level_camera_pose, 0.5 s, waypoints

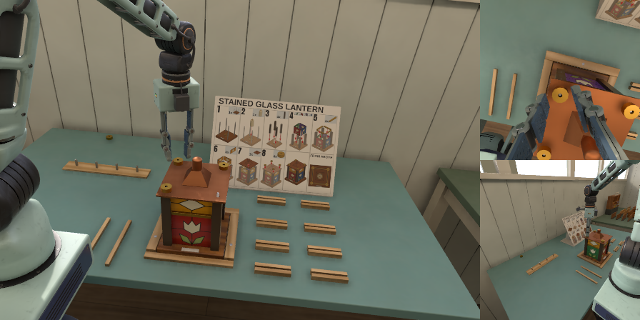R -126 431 747, 0 100 0, 90 0 43, 38. Base. Camera 657, 4 51 86, 100 -8 0
R468608437500600500590500543038 B500500500

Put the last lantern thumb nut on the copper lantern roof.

R462600445501600502581498558054
